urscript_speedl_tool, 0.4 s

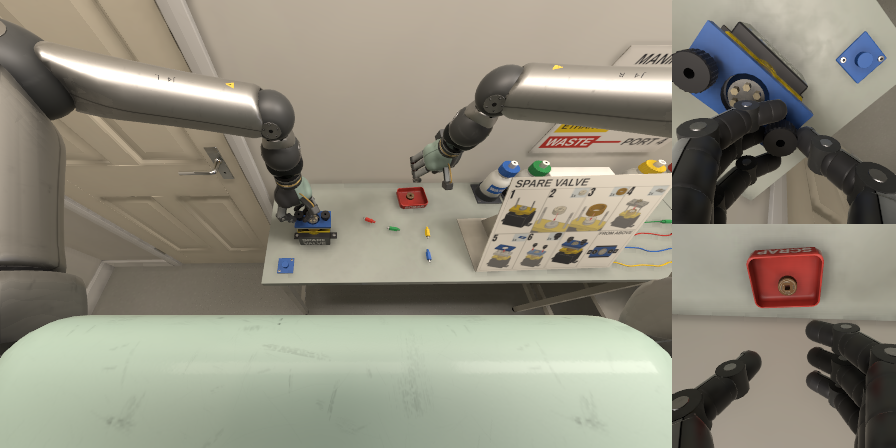R 275 509 476, 3 93 36, -99 6 -9, 35, tips 0 -27 145, 23 25 146, 0 26 147, -23 25 146. L -108 541 339, -1 100 0, -78 -1 -63, 21, tips 0 17 144, 23 -7 143, 0 -21 147, -23 -8 143. Base. Head 0 60. Camera 679, 0 87 50, 100 0 0

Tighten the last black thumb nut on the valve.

speedl(in_tool([0.000, 0.000, 0.000, 0.00, 0.00, 0.00]), a=5) # right
rq_move(183) # right
set_thumb([0.000, 0.000, 0.000]) # right
set_index([0.000, 0.000, 0.000]) # right
set_middle([0.000, 0.000, 0.000]) # right
set_ring([0.000, 0.000, 0.000]) # right
speedl(in_tool([0.000, 0.002, 0.000, -0.01, 0.00, 2.05]), a=5) # left
rq_move(241) # left
set_thumb([0.000, 0.015, 0.008]) # left
set_index([0.000, -0.012, 0.003]) # left
set_middle([0.000, -0.012, 0.005]) # left
set_ring([0.000, -0.010, 0.002]) # left
set_base([0.000, 0.000, 0.000])
set_head([0.00, 0.00])
